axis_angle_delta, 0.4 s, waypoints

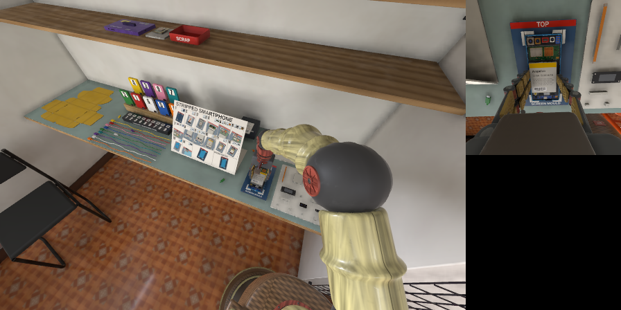R 500 352 845, 1 1 -100, 15 -99 0, 61. Camera 41 235 1613, 52 31 -79, 52 -86 0

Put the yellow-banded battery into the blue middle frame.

position: -0.1 0.0 -0.4; gripper: 5.8
